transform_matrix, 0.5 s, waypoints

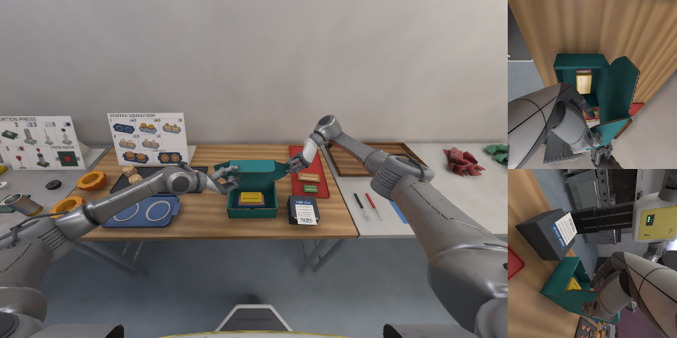R 668 -156 1087, 14 70 -70, -98 20 0, 17, tips 15 27 134, 17 74 135, 7 47 80, -11 43 71. L 603 66 1122, 60 -80 8, 11 18 98, 17, tips 15 -28 134, 17 -74 135, 7 -47 79, -11 -43 71. Base. Head 0 46. Camera 138 0 1624, 69 0 -72, 0 -100 0
right matrix: -0.138 -0.980 0.143 0.668 -0.689 0.199 0.697 -0.156 -0.712 -0.002 -0.702 1.087; gripper: 0.017; thumb: 0.015 0.027 0.134; index: 0.017 0.074 0.135; middle: 0.007 0.047 0.080; ring: -0.011 0.043 0.071
left matrix: 0.795 0.111 0.597 0.603 0.575 0.177 -0.799 0.066 -0.194 0.978 0.077 1.122; gripper: 0.017; thumb: 0.015 -0.028 0.134; index: 0.017 -0.074 0.135; middle: 0.007 -0.047 0.079; ring: -0.011 -0.043 0.071
base: 0.000 0.000 0.000
head: -0.002 0.799

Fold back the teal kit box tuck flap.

right matrix: -0.138 -0.980 0.143 0.667 -0.689 0.199 0.697 -0.156 -0.711 -0.003 -0.703 1.088
left matrix: 0.698 0.369 0.614 0.581 0.601 0.166 -0.782 0.114 -0.390 0.915 -0.106 1.129; gripper: 0.015; thumb: 0.015 -0.031 0.133; middle: 0.007 -0.046 0.079
head: -0.003 0.798
